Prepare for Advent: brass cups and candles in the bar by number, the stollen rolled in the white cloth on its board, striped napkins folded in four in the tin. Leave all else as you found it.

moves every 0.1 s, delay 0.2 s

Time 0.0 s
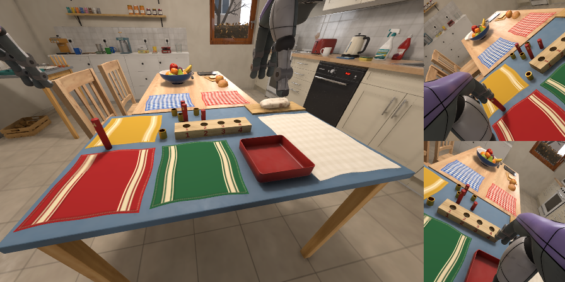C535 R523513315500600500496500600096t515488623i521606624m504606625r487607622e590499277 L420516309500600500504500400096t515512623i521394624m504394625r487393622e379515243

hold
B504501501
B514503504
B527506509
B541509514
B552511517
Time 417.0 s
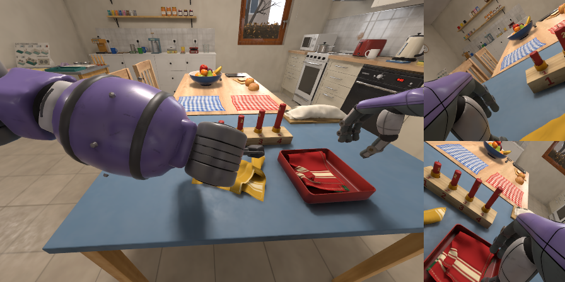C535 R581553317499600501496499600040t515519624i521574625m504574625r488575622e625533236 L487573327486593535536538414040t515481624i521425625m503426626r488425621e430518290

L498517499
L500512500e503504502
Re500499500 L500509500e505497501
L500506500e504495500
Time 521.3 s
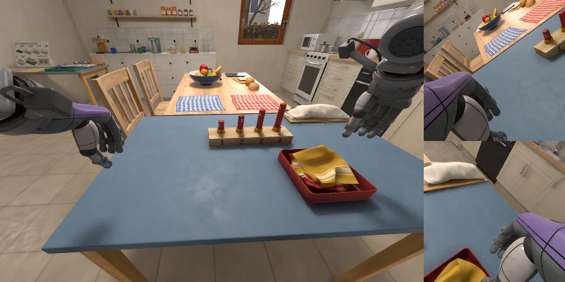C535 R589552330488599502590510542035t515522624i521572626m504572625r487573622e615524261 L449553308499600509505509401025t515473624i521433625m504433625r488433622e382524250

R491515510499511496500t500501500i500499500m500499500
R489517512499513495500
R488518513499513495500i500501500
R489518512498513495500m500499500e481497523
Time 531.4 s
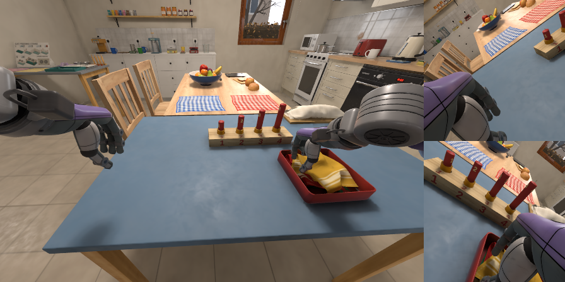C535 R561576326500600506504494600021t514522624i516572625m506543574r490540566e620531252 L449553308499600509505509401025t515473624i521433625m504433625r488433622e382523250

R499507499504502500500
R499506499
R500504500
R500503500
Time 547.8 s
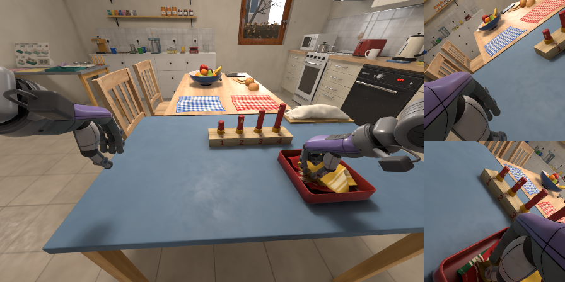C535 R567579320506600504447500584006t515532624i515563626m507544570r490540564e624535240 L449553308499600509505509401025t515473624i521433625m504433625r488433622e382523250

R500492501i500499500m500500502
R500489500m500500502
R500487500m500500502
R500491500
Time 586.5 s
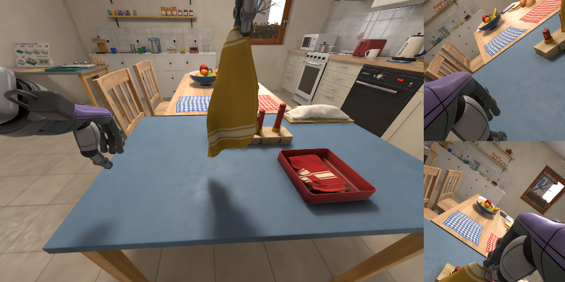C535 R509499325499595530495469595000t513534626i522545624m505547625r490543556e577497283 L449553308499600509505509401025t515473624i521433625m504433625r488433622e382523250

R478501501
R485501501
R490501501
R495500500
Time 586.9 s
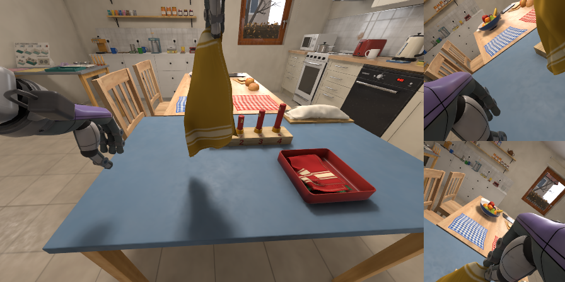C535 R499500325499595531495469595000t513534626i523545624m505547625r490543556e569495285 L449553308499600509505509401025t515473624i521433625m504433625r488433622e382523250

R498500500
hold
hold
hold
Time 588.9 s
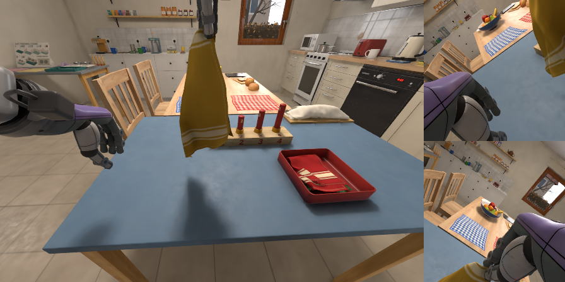C535 R498500325498595531495469595000t513534626i523545624m505547625r490543556e568495285 L449553308499600509505509401025t515473624i521433625m504433625r488433622e382523250

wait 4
Lt500501500i500499500m500499500r500499500
R497500503500499500500 L496500500500502500500t500507500i500493500m500493500r500493500
R493501506500498500500 L490500501500504500500i500493500m500493500
R488502510499496500500 L484499502499506500500t500506500
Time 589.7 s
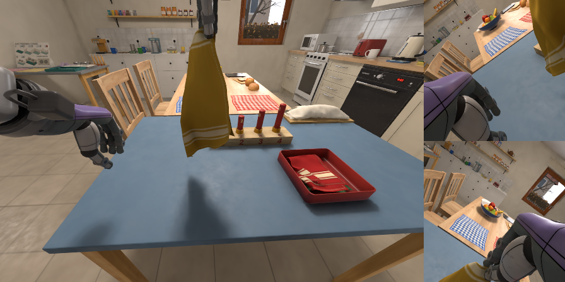C535 R498500325498595531495469595000t513534626i523545624m505547625r490543556e568495285 L449553308499600509505509400026t515474624i521433625m504432625r488432622e382524249

R485502514499494500500 L479499502498508500500
R482502517499493500500 L474499502498510500500
R479502520499492500500 L470500503498512500500
R477502521499491500500 L467499503498513501500
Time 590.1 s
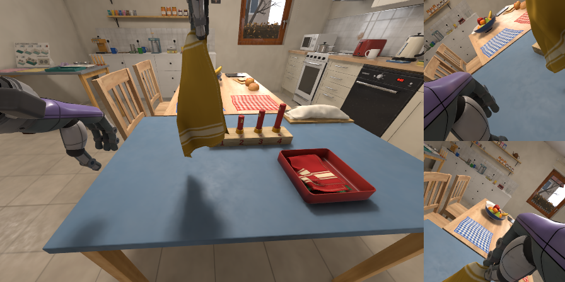C535 R493500330496596529489470595000t513534626i523545624m505547625r490543556e564496287 L442553309500600507495507400039t515481624i521426625m504426625r488426622e378527241

R477503522498491500500 L467499503498513501500
R478504521498491500500 L468499503498513500500
R478504522499491500500 L468499503498513500500
R477503522499491500500 L469499503498512501500
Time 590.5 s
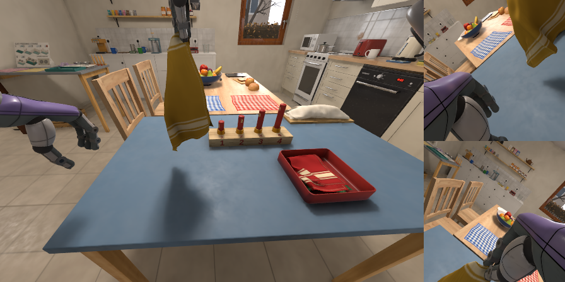C535 R484502338494596526478473594000t513534626i523545624m505547625r490543556e557498289 L429553310500600504477504403040t515481624i521426625m504426625r488426622e375531231

R478504522499491499500 L472499502499511501500
R479505523499491499500 L476499502499510501500
R479506523499492500500 L480499502499508500500
R479506523499492500500 L487500501499506500500
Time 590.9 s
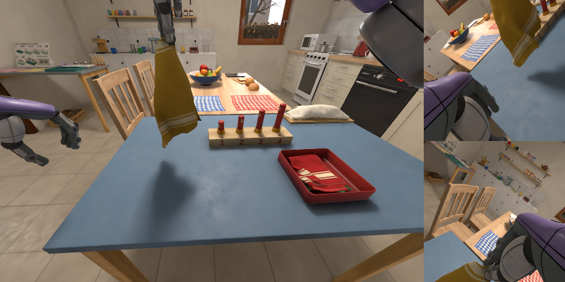C535 R475503348492597523465476591000t513534626i523545624m505547625r490543556e547500291 L417552311500600502461502408040t515481624i521426625m504426625r488426622e374532227

R479506524499491500500 L491500501499504500500
R479507523499491499500e466499494 L495500500
R480509522499491499500e463496491
R485514515499493499500e475501494
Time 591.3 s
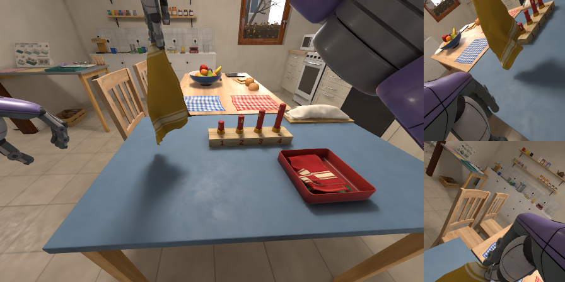C535 R466506357489598519454478586000t513534626i523545624m505547625r490543556e534501290 L411552312501600500454500411040t515481624i521426625m504426625r488426622e374532227

R490521509499495499500e490505500
R496528502498497499500e509509507
R499530497498498499500e521510509
R501530491498498500500e526511512
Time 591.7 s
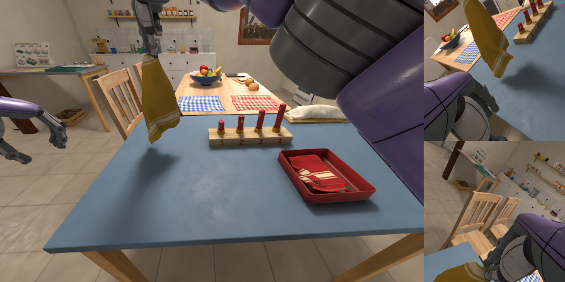C535 R460513362490598516446481582000t513534626i523545624m505547625r490543556e529503290 L411552312500600500454500411040t515481624i521426625m504426625r488426622e374532227

R502528487498498499500e526513510
R503526484e525513509
R503525481499498499500
R504525480498498499500
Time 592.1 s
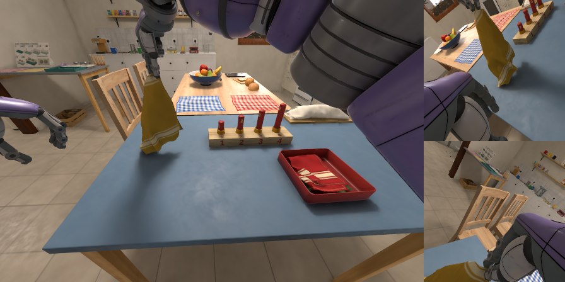C535 R460525358490599513443484581000t513534626i523545624m505547625r490543556e539508294 L411552311500600500454500411040t515481624i521426625m504426625r488426622e374533227

R504524481498498499500
R504525481498498499500
R504524481
R504524480498499499500
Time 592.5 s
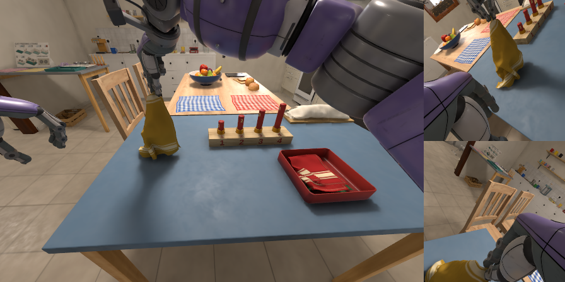C535 R462535350491599512441486580000t513534626i523545624m505547625r490543556e548511296 L411552311500600500454500411040t515481624i521426625m504426625r488426622e374532227

R504524480498499499500
R504523480498499499500
R504523479499499499500
R505523479499499499500
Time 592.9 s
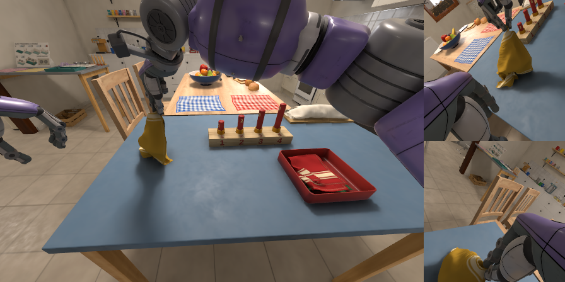C535 R464545342492599510440488579000t513534626i523545624m505547625r490543556e554515297 L411552311500600500454500411040t515481624i521426625m504426625r488426622e374532227

R505522479498500499500
R505522479498500499500
R505522479
R505523478499500499500
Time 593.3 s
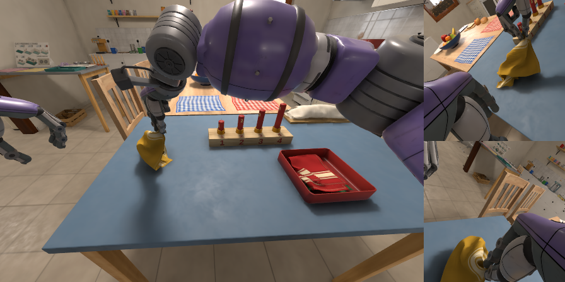C535 R466554333493599508440490579000t513534626i523545624m505547625r490543556e558518297 L411552311500600500454500411040t515481624i521426625m504426625r488426622e374532227

R505522478498500499500
R505521477498500499500
R505521478498500499500
R505521477498501498500
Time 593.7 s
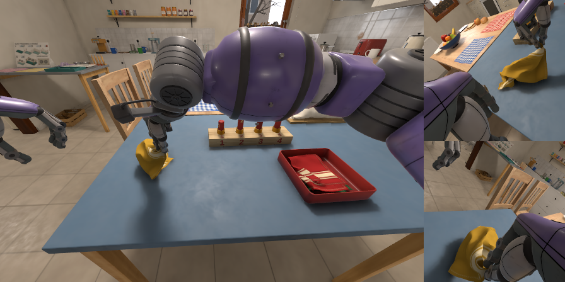C535 R468563324494600506439492579000t513534626i523545624m505547625r490543556e562521297 L411552311500600500454500411040t515481624i521426625m504426625r488426622e374532227

R505520478
R505519478499502499500
R505517480499503499500
R504514483498503499500
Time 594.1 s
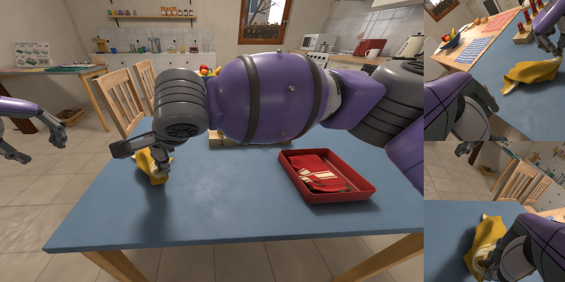C535 R470571315496600505440494580000t513534626i523545624m505547625r490543556e563524297 L411552311500600500454500411040t515481624i521426625m504426625r488426622e374532227

R503512486
R503509490
R502506492
R501503496500501499500e499497500
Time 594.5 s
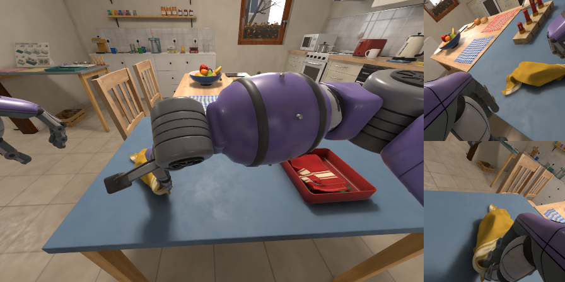C535 R471577308497600503443496582000t513534626i523545624m505547625r490543556e562526298 L411552311500600500454500411040t515481624i521426625m504426625r488426622e374532227

Re498497500
hold
hold
hold
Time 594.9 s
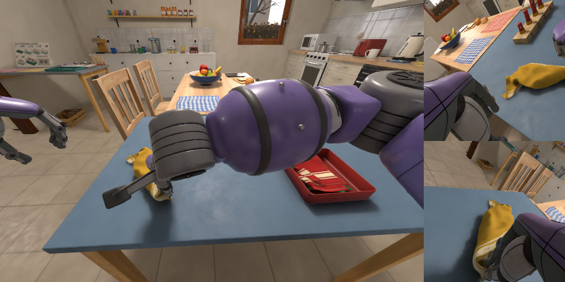C535 R472578307498600503444496582000t513534626i523545624m505547625r490543556e562526298 L411552311500600500454500411040t515481624i521426625m504426625r488426622e374532227

hold
R500502500
R500504500t503518494i500498499m501497497r500500502
R500504500t502504497i502513503m501510499r500499505
R500503500t502492499i502521502m501518501r500498508
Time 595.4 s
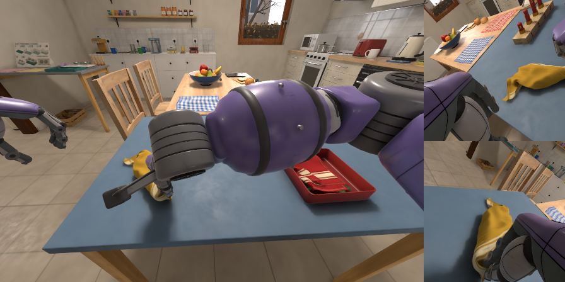C535 R472579307498600503444496582000t513534626i523545624m506547625r490543556e562526298 L411552312500600500454500411040t515481624i521426625m504426625r488426622e374532227

R501501500t502488500i501521502m500516500r500499505
R503499501t500488500i500515498m500514500r500499505
R505496502r500499503
R506492503m500504500
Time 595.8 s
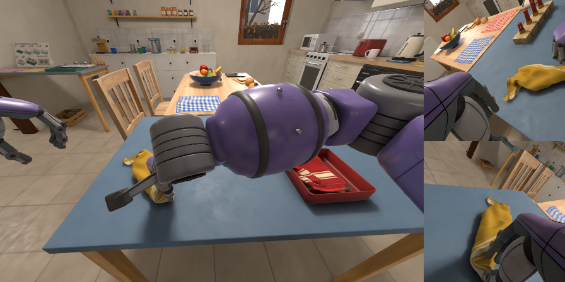C535 R472580307498600503443497582025t515526625i524566626m506566625r490541563e562527298 L411552312500600500454500411040t515481624i521426625m504426625r488426622e374532227

R507487503500502500500
R507482503500504500500
R508478503500507500500
R508476504500508500500
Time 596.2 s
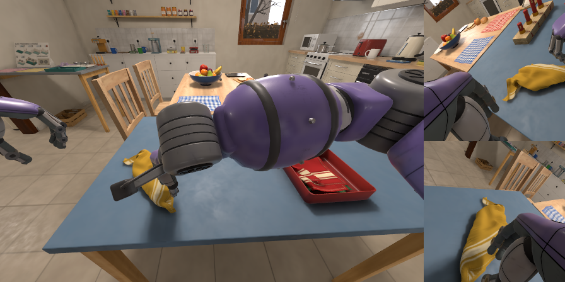C535 R475575308498600503445496584030t515524624i524569625m506570625r490540566e565524297 L411552311500600500454500411040t515481624i521426625m504426625r488426622e374532227

R505484502
R502494501500502500500
hold
hold
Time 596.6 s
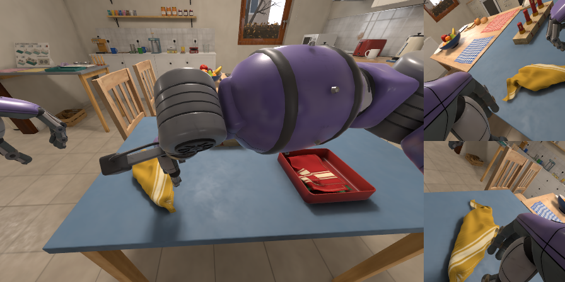C535 R477568309498600503452496588030t515524624i524569625m506570625r490540566e566520296 L411552312500600500454500411040t515481624i521426625m504426625r488426622e374532227

R503498502499502500500t500496500i500504500m500504500 L502501503500498500500
R507496505499504500500t500490500i500510500m500510500 L504502507500496500500
R511493509499506500500t500486500i500514500m500514500 L507503511500493500500
R514491511499507499500 L509504514500490500500
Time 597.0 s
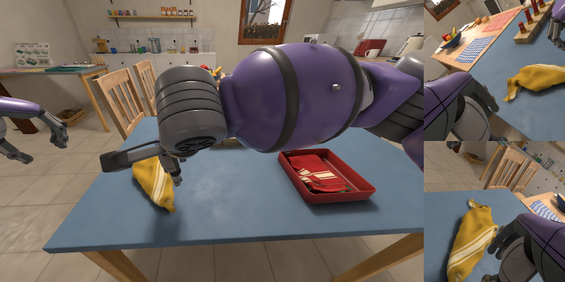C535 R479568310498600502454497589038t515520624i524574625m506574625r490540566e567520296 L412552313500600500457500410040t515481624i521426625m504426625r488426622e374532228

R517489515499509499500 L511506518500487500500
R520488518498511499500e511491494 L513507521500486501500e504494520
R522489520498511500500 L515509523500485501500
R522491520499510500500 L516510523501485500500
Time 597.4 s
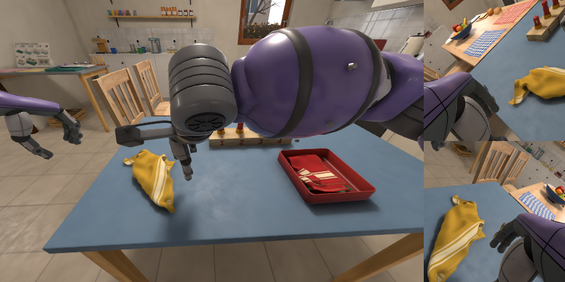C535 R485563316499600501466499594059t515510624i524584625m506584625r490540566e571517294 L416555320500600500472500404040t515481624i521426625m504426625r488426622e376531235

R522495522500508499500 L517513524500487500500
R521496522500507499500 L517513524500489500500
R521497522500507500500 L517515523500490500500e509496525
R519498520500506500500 L515514521501491500500e510495522
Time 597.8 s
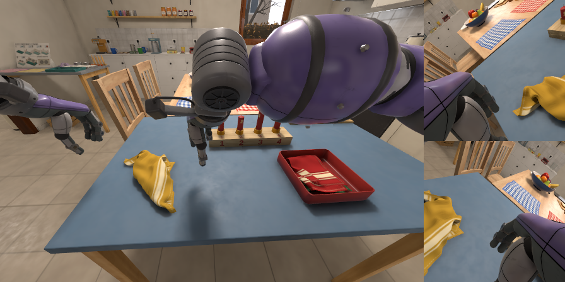C535 R494561324500600500478500597060t515509624i524584625m506584625r490540566e576517292 L423560330500600500491500400040t515481624i521426625m504426625r488426622e379531246

R515498517500505500500 L512511517501493500500
R512498514501504500500 L510509514500494500500
R509500510 L507508510500495500500
R507500507500502500500 L506506507
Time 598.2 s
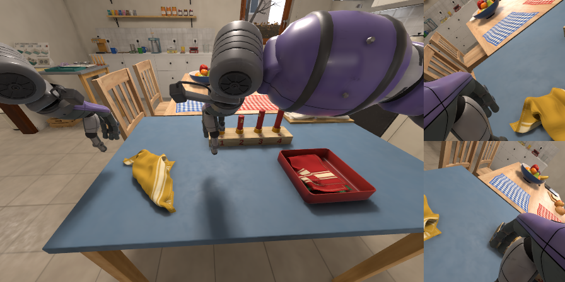C535 R501560331500600500485500599060t515509624i524584625m506584625r490540566e579518291 L428564337500600500502500400040t515481624i521426625m504426625r488426622e383529253

hold
hold
hold
R500500500
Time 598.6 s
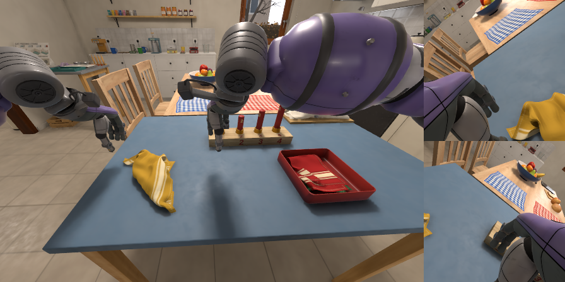C535 R503560333500600500487500599060t515509624i524584625m506584625r490540566e580518291 L430566339500600500504500400040t515481624i521426625m504426625r488426622e384529255

L500500501
Rt500498501i499504501m500501500r500500501
Rt500491501i498508501m499507501r500498513
Rt500484500i498515500m498515501r498510539
Rt501482498i498514499m498519500r497546553 L500500500500499500500
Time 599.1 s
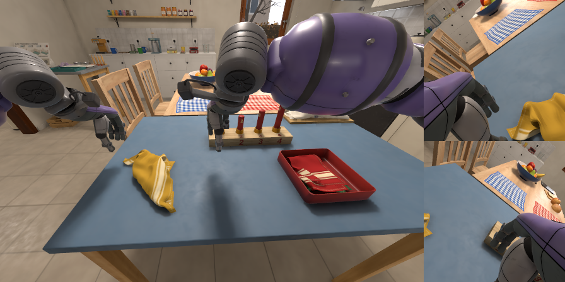C535 R503560333500600500487500599066t515506625i523588626m506586625r490539569e580518291 L430566339500600500504500400040t515481624i521426625m504426625r488426622e384529256

Rm498515499r496564540
Rt500493499i499506499m499508499r499554515
Ri500504499r501524500
Rr501510498
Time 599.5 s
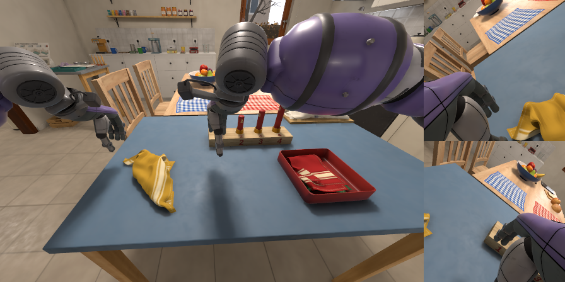C535 R503560333500600500487500599096t515488623i521603625m504606625r486597623e580518291 L430566339500600500505500400040t515481624i521426625m504426625r488426622e384529256

Ri500501500
R499500500t500503501i500493501m500497500r500498500 L500501500t500501500i500499500m500499500r500499500
R497501501501500500500t500508501i500487501m500491500r500490500 L500506500
R493502503502501500500t500511501i500486501m500488500r500488500 L500511500500501500500
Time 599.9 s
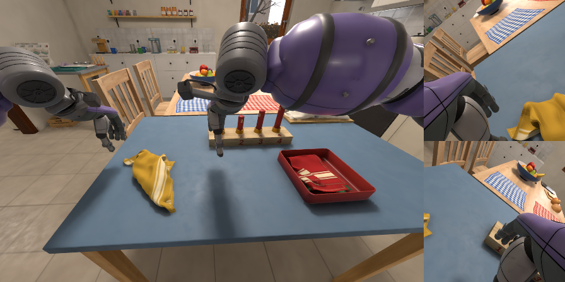C535 R503560333500600500487500599096t515488623i521604625m504606625r487605622e580518291 L430566339500600500505500400040t515481624i521426625m504426625r488425622e384529256

R489503504502501500500t500512500i500488500m500488500r500489500 L501514501
R485503505503501500500t500512500i500488500m500488500r500488500 L501514502500502500500
R481505506504501500500t500513500i500489500m500488500r500488500 L501514502500502500500
R479506508505502501500t500514500i500494500m500488500r500488500e480499507 L501513503500502500500
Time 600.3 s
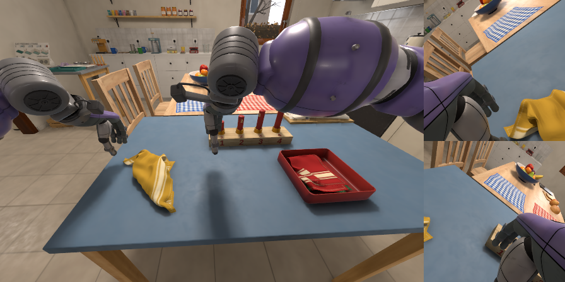C535 R499561335500600503488497599071t515503624i521586625m504591625r488590622e576518292 L430571339500600500503500400041t515481624i521425625m504425625r488425622e384531256

R477506508505502501500t500511500i500495500m500490500r500495500 L502513503500502500500
R477506508505501501500t500503500i500496500m500495500r500495500 L502511503500503500500
R477506508505501500500t500503500m500497500 L501511503
R477506508505502500500t500503500i500498500 L501510503501502500500
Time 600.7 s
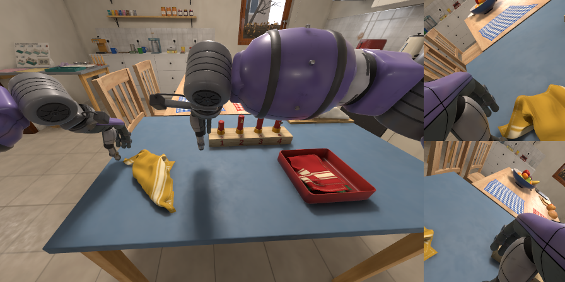C535 R489563338499600509490491599047t515516624i521578626m504578625r488579622e568518295 L431576340500600500500500400041t515482624i521425625m504425625r488425622e384533256

R476506508505502500500t500501500 L501510503501502500500
R477506508505502501500t500503500i500498500m500499500 L501509502500502500500
R477506508505502501500t500499500i500501500 L501509501500502500500
R478507508505502501500i500501500 L501508501
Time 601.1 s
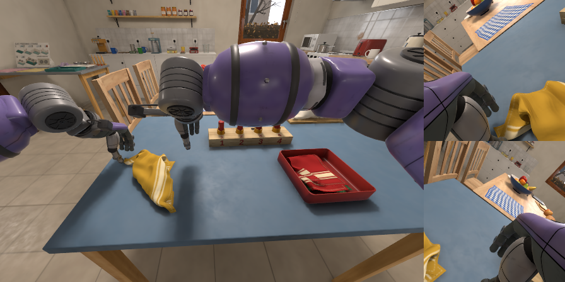C535 R480566342499599516493484598043t515518624i521576626m504577625r488577622e558520297 L431580342500600500497500400041t515482624i521425625m504425625r488425622e384535257

R479510507505501501500t500499500 L500507501
R481513506505501501500 L500506501
R485517505 L500505500
R490519504 L500505500
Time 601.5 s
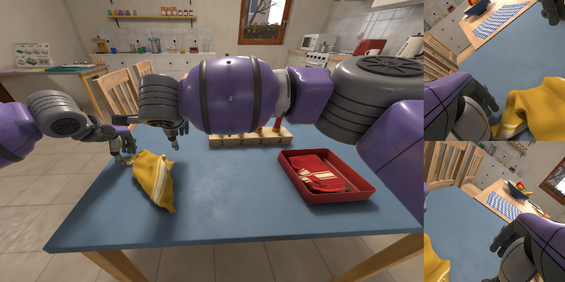C535 R471570345498597523495477597044t515517624i521576626m504576625r488577622e548522299 L432583342500600501496501400041t515482624i521425625m504425625r488425622e384536257

R496518502501500500500 L500504500e500498500
R499515501 L500503500
R500511500 L500501500
R500508500 L500502500
